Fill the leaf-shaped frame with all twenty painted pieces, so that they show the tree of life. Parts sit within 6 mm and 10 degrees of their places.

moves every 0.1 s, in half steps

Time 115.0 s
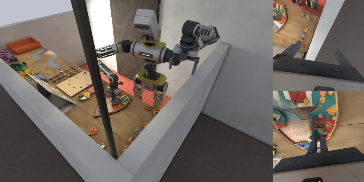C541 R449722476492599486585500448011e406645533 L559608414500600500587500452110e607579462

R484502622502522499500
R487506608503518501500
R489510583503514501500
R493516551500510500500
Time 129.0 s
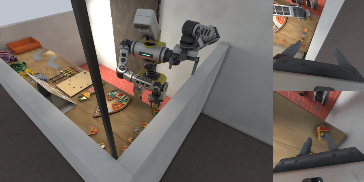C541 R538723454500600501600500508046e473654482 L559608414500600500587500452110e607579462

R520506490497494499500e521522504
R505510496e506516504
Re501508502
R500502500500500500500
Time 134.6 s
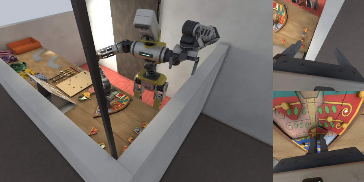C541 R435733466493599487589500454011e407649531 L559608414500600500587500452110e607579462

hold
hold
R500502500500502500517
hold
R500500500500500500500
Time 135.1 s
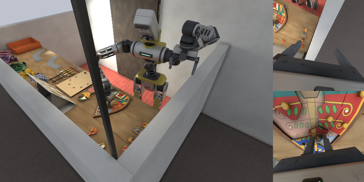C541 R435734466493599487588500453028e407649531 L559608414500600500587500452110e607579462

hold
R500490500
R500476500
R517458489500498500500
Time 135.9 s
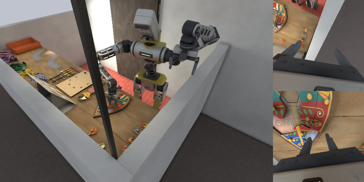C541 R452723456494599486591500458046e411646520 L559608414500600500587500452110e607579462

R612500436500492500500e565506401
R612500436500492500500e574512408
R610500436500490500500e582514416
R611500438500490500500
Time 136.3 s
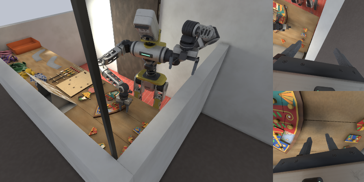C541 R476722443494599487593501464046e426649500 L559608414500600500587500452110e607579462

R613500438497492499500
R612502436497492499500
R610502436500490500500
R606502438500490500500
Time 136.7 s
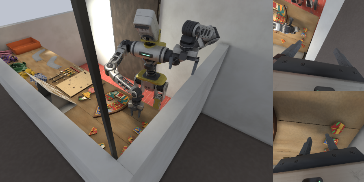C541 R500723429495599487595501470046e449651487 L559608414500600500587500452110e607579462

R600502443497492499500
R579502456497494499500
R552500469
R527504482500498500500
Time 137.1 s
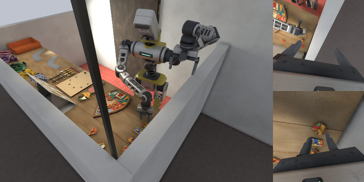C541 R515723421496599486596500473046e469652482 L559608414500600500587500452110e607579462

R510508492
R501508497
R497504499
hold
hold
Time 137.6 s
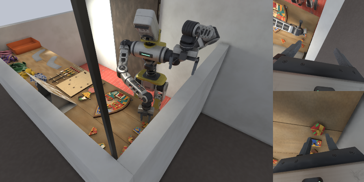C541 R515724420496599486597500474046e472653482 L559608414500600500587500452110e607579462

R498518501
R498538501498500501486
R501546502
R501542502
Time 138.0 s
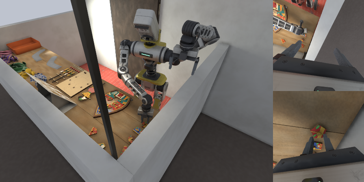C541 R515731420496599485596500474032e474656483 L559608414500600500587500452110e607579462

R501532502
R500522500
R500510500
hold
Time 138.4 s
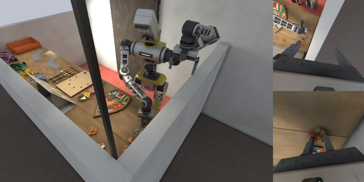C541 R515736421496599485597500474032e476659484 L559608414500600500587500452110e607579462

hold
R500500500500500500468
hold
R500500500
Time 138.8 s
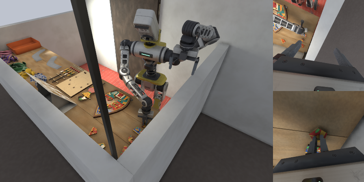C541 R515736421496599485597500474011e476659484 L559608414500600500587500452110e607579462

hold
R500492500
R500476500
R487458510500498500500
R464440528
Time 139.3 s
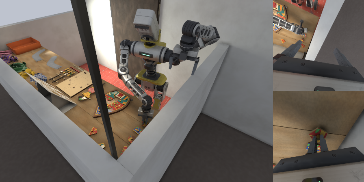C541 R514731421496599485597500474011e472656483 L559608414500600500587500452110e607579462

R440442547502496499500
R419464565502496499500
R407484574502496499500
R403496578502494499500e383492551
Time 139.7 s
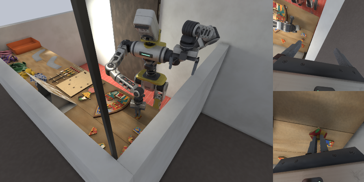C541 R498722434497599485597500477011e447650487 L559608414500600500587500452110e607579462

R403500578500494500500
R403502580501494502500
R403502580503494501500
R403502578503494501500
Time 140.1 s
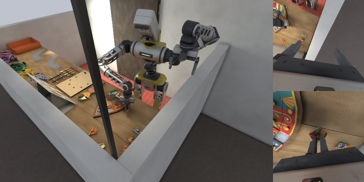C541 R478722450497599485598500482011e425647501 L559608414500600500587500452110e607580462

R403502578500496500500
R403502578500496500500
R403502578500494500500
R404500577503494501500
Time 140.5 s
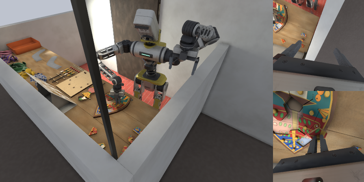C541 R457722467498599484599500485011e409644523 L559608414500600500587500452110e607580462

R411502572503494501500
R422506563500496500500
R443512546500498500500
R468518527
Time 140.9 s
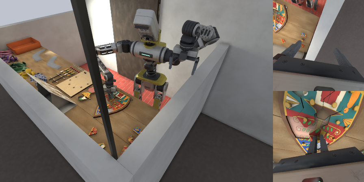C541 R441723480499599484599500489011e403642543 L559608415500600500587500452110e607580462

R487520510
R496518502
R499512498
hold
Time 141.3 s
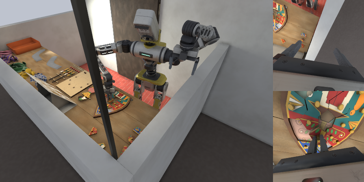C541 R439727481498599485599500489011e403643544 L559608414500600500587500452110e607580462

hold
hold
R501508502
R501516502
R500524500
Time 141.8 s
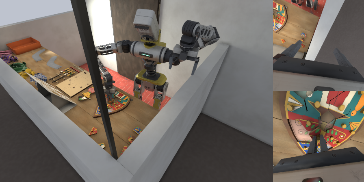C541 R439729481498599485599500489011e403644544 L559608414500600500587500452110e607580462

R499524498
R501520497
R502514495
hold
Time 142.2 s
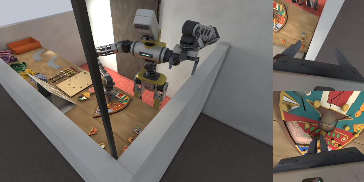C541 R439733481498599485599500489011e404646542 L559608414500600500587500452110e607580462

R501502497
hold
hold
R500502500500500500517
hold
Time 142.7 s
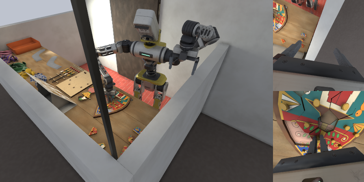C541 R440733480498599485599500489019e404646542 L559608414500600500587500452110e607580462

hold
hold
R500492500
R500480500
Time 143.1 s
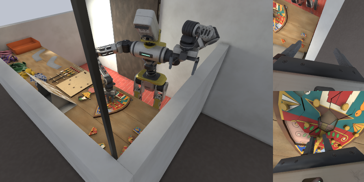C541 R440732480498599485599500489028e404646542 L559608414500600500587500452110e607580462

R496456502
R492430506500504500500e492462523
R478414516504512500500
R460412528508520499500
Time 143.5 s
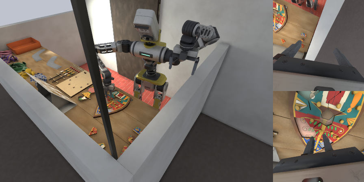C541 R436717483497599487599500483028e402640547 L559608414500600500587500452110e607579462

R440430538512528497518
R427460548514534496500
R427484548513536495500
R437498542511530495500
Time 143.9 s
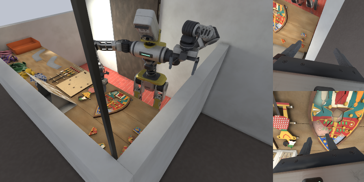C541 R422709492499600496592499460046e402636560 L559608414500600500587500452110e607579462

R456500529509522496500
R471500519506514498500
R484500509504508498500
hold
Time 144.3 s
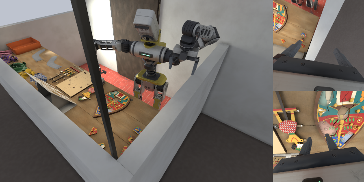C541 R416710496501600500587500451046e403636564 L559608414500600500587500452110e607579462

hold
hold
B500500505
B500500517
L502500499 B500500535
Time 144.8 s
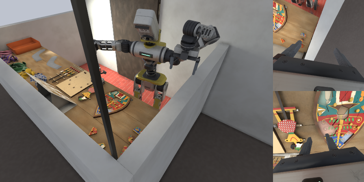C541 R417710494500600500588500453046e402636562 L561608415500600500588500453110e608579464

R501500497 B500500551
L504500501 B500500561
B500500564
B500500561
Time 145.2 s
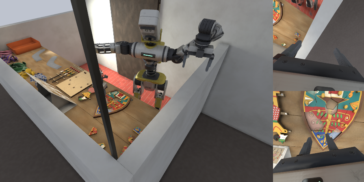C541 R426710475500600500595500469046e400636539 L582608422500600500595500469110e620580478

B500500551
B500500536
B500500517
R498500502 L496500498
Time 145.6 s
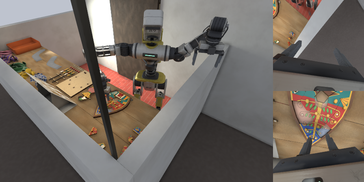C541 R434710463500600500598500480046e401636524 L595608429500600500598500480110e626580488

hold
hold
hold
hold
hold
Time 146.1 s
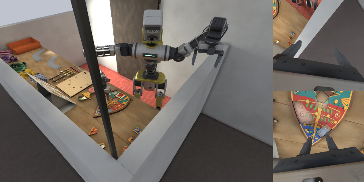C541 R434710464500600500598500479046e401636525 L594608428500600500598500479110e625579488

R511500491500506500500
R526500477500512500500
R550500459500522500500
R568500441500532500500
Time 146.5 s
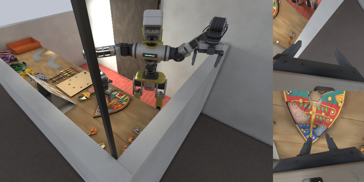C541 R439710459500600500596500471046e402636518 L594608428500600500598500479110e626579488

R583500429500538500500
R589500425500540500500
R593500422500542500500e556500398
R593500422498544500500
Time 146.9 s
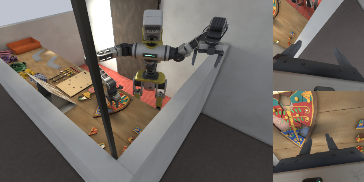C541 R458710444500600501583500444046e412637496 L594608428500600500598500479110e626579488

R591502421498542500500
R591506423500542498500
R591516425500542498500
R589524425498542500500
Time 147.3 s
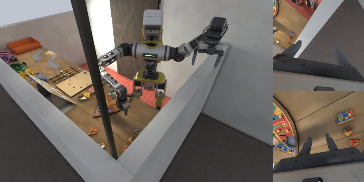C541 R477711427500600501562500421046e429640478 L594608428500600500598500479110e626579488

R587534425498540500500
R583540427498538500500
R576544434498536500500
R565540443498532500500
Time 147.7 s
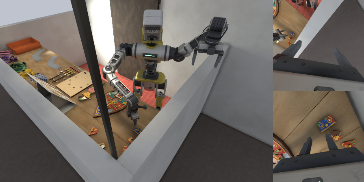C541 R495719412500600500537500407046e452646467 L594608428500600500598500479110e626579488

R546530459498522500500
R526520475498512500500
R509514487498506500500
R502512496
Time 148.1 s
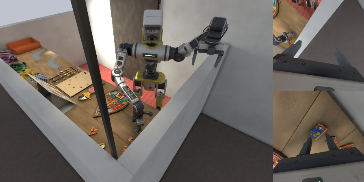C541 R502724406500600500526500403046e465650465 L594608428500600500598500479110e626579488

R500508498500500500500
hold
hold
hold
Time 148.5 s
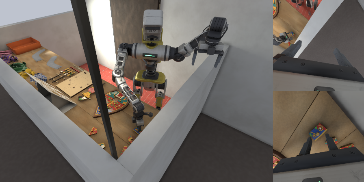C541 R502725406500600500526500403046e465651465 L594608428500600500598500479110e626579488

R496518500
R494536501500500500486
R496546502
R498542500
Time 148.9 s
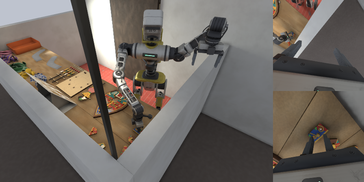C541 R501731406500600500526500403032e467654466 L594608428500600500598500479110e626579488

R498532500
R498520500
hold
hold
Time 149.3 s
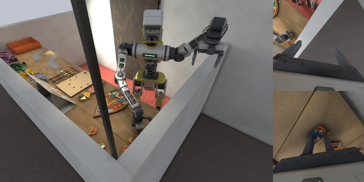C541 R501736406500600500526500403032e469657466 L594608428500600500598500479110e626579488

hold
R500500500500500500468
hold
hold
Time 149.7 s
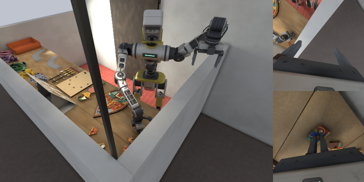C541 R501736406500600500526500403011e469657466 L594608428500600500598500479110e626579488

hold
R500492500
R500478500
R489460507500494500500
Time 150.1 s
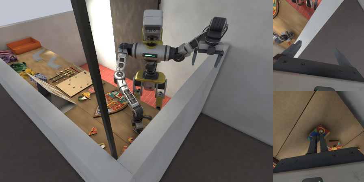C541 R501733406500600500527500404011e468656466 L594608428500600500598500479110e626579488

R468442525500484500500
R442442544500474500500
R422462562500464500500
R411482571502456500500
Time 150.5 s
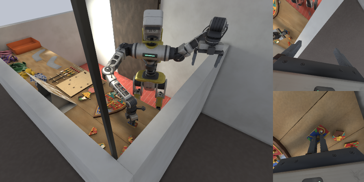C541 R488723417500600499547499411011e447648469 L594608428500600500598500479110e626579488

R405494576502454500500
R405498576502454500500
R405502576502454500500e410482565
R405502576502454500500e419480570
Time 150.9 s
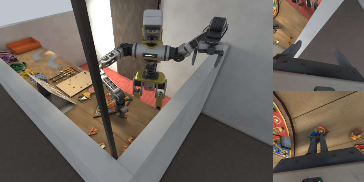C541 R468723432500600499573500432011e425644482 L594608428500600500598500479110e626579488

R407500574502454500500
R407500576500454502500
R407502574500454502500
R414502569500458500500
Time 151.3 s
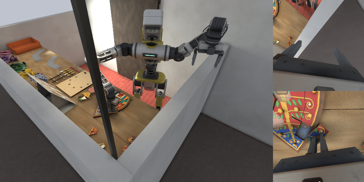C541 R448723448500600499592500460011e410641500 L594608428500600500598500479110e626579488

R426504560502464500500
R446510542502474502500
R470518521500484502500
R489520509
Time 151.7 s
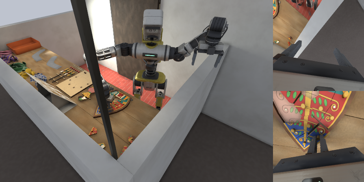C541 R439725456500600500597500476011e404640512 L594608428500600500598500479110e626579488

R496518502
R500512500
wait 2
R500500500
hold
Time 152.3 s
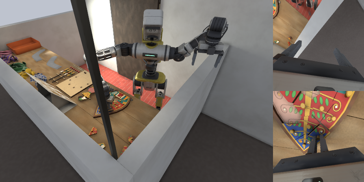C541 R439727456499600500597500476011e404641511 L594608428500600500598500479110e626579488

R500504500
R498512500502502498500
R498520500
R500526500
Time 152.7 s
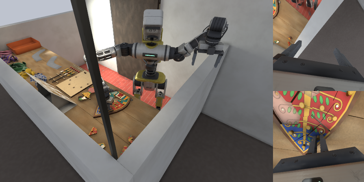C541 R438730456501600501597500475011e405642511 L594608428500600500598500479110e626579488

R500524500
R502518498
R504510498
hold
hold
